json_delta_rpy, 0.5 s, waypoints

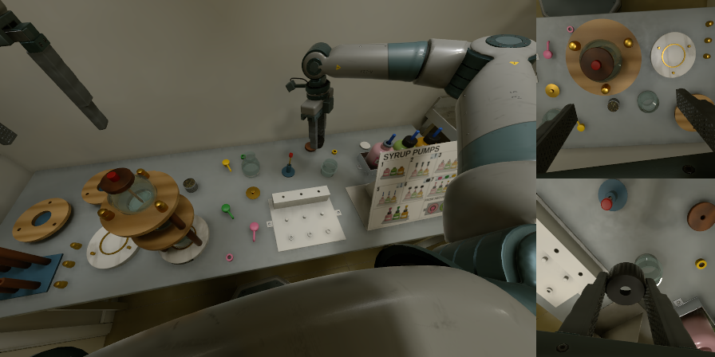R 564 -323 1002, -18 -15 -97, 64 -77 0, 47. L 455 259 1280, 0 0 -100, 0 100 0, 128. Base. Head -15 55. Camera 125 -19 1487, 55 -15 -82, -26 -97 0

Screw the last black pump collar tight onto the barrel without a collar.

{"right": {"position": {"x": -6.3, "y": -142.0, "z": 24.5}, "rotation": {"roll": -0.3, "pitch": 0.2, "yaw": 37.8}, "grip": 0.31}, "left": {"position": {"x": -0.1, "y": -0.3, "z": 0.5}}, "head": {"pan": -0.1, "tilt": 0.0}}
